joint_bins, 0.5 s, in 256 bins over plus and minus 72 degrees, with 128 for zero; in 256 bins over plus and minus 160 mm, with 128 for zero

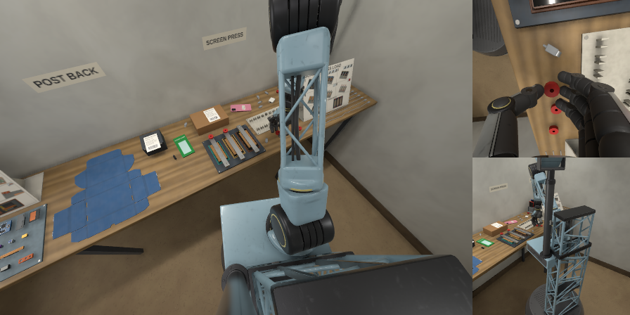R joints -7 35 -28 117 29 34 -52, 612 -157 63, 0 0 -100, 98 19 0, 28, tips 0 -26 175, 30 20 177, 0 25 178, -30 20 177. Torso joints 488. Base. Camera 9 193 805, 52 -7 -85, -14 -99 0

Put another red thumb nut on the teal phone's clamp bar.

108 117 127 145 126 121 145 21 128 128 128 128 128 128 128 128 128 128 128 128 128 128 128 128
